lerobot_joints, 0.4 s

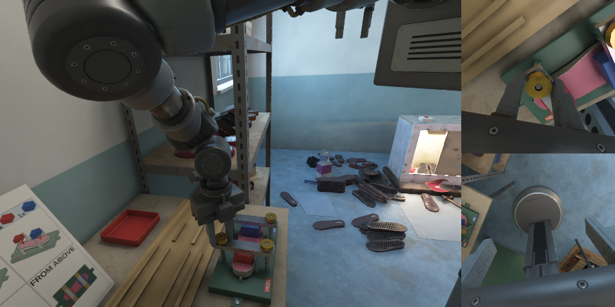R joints 154 7 -129 125 -32 39 -154, 377 -88 537, 0 0 -100, 0 -100 0, 110. L joints 33 78 -81 118 -50 -29 117, 254 467 98, 0 0 -100, -1 -100 0, 33. Torso joints 942. Base. Camera -138 632 488, 82 -43 -38, -48 -87 -6
{"right_j1.pos": 154.3, "right_j2.pos": 7.2, "right_j3.pos": -129.1, "right_j4.pos": 124.7, "right_j5.pos": -31.5, "right_j6.pos": 39.0, "right_j7.pos": -154.3, "right_grip.pos": 100, "left_j1.pos": 33.1, "left_j2.pos": 78.0, "left_j3.pos": -80.6, "left_j4.pos": 117.6, "left_j5.pos": -50.1, "left_j6.pos": -29.2, "left_j7.pos": 117.1, "left_grip.pos": 30, "t1.pos": 941.9, "forward.pos": 0.0, "left.pos": 0.0, "turn_left.pos": 0.0}

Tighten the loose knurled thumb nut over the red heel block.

{"right_j1.pos": 154.3, "right_j2.pos": 7.1, "right_j3.pos": -129.1, "right_j4.pos": 124.7, "right_j5.pos": -31.5, "right_j6.pos": 39.0, "right_j7.pos": -154.3, "right_grip.pos": 100, "left_j1.pos": 32.9, "left_j2.pos": 78.0, "left_j3.pos": -80.4, "left_j4.pos": 117.5, "left_j5.pos": -50.1, "left_j6.pos": -29.1, "left_j7.pos": 101.0, "left_grip.pos": 18, "t1.pos": 941.9, "forward.pos": 0.0, "left.pos": 0.0, "turn_left.pos": 0.0}
